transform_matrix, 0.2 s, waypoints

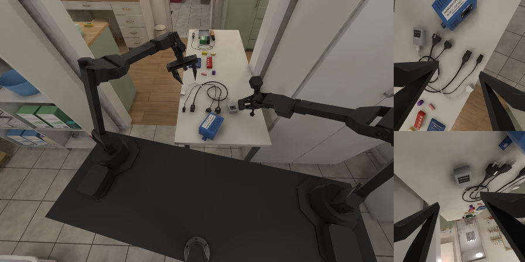R 453 -106 134, 60 28 -75, -42 91 0, 66. L 474 208 213, -5 -30 -95, -32 91 -27, 66. Camera -138 16 694, 54 13 -83, 23 -97 0
right matrix: -0.682 -0.424 0.596 0.453 -0.317 0.906 0.281 -0.106 -0.659 0.003 -0.752 0.134; gripper: 0.066
left matrix: -0.946 -0.320 -0.051 0.474 -0.290 0.907 -0.304 0.208 0.143 -0.273 -0.951 0.213; gripper: 0.066

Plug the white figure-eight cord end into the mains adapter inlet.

done
